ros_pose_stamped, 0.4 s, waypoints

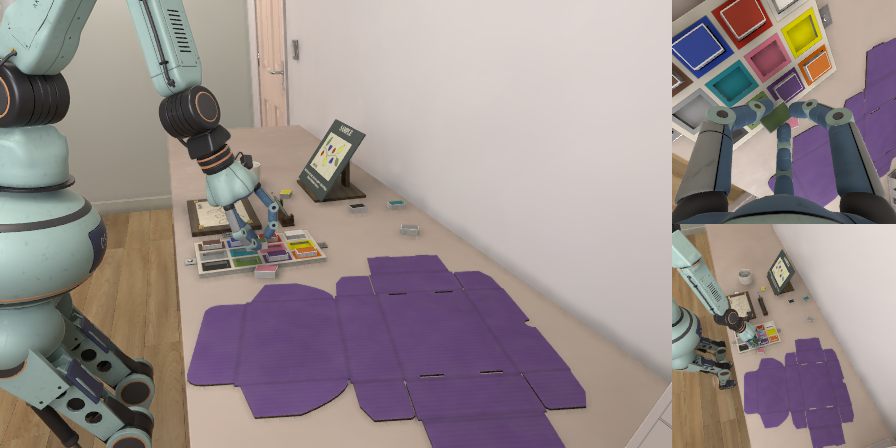R 366 -233 58, 40 -1 -92, 45 -87 21, 23, tips 0 -23 147, 13 8 144, -18 10 146. Base. Camera 237 -1127 418, 28 89 -35, 96 -30 0
pose: {position: {x: 0.3659, y: -0.2326, z: 0.0583}, orientation: {x: 0.946, y: 0.249, z: 0.197, w: 0.057}}
gripper: {position: 0.0233}
thumb: {thumb_x: 0.0000, thumb_y: -0.0226, thumb_z: 0.1467}
index: {index_x: 0.0131, index_y: 0.0076, index_z: 0.1442}
middle: {middle_x: -0.0184, middle_y: 0.0105, middle_z: 0.1460}
base: {forward: 0.0000, left: 0.0000, turn_left: 0.000}

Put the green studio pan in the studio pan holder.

pose: {position: {x: 0.3458, y: -0.2309, z: 0.0437}, orientation: {x: 0.947, y: 0.250, z: 0.193, w: 0.055}}
gripper: {position: 0.0079}
thumb: {thumb_x: 0.0000, thumb_y: -0.0182, thumb_z: 0.1448}
index: {index_x: 0.0137, index_y: 0.0075, index_z: 0.1434}
middle: {middle_x: -0.0139, middle_y: 0.0047, middle_z: 0.1434}
base: {forward: 0.0000, left: -0.0002, turn_left: 0.000}
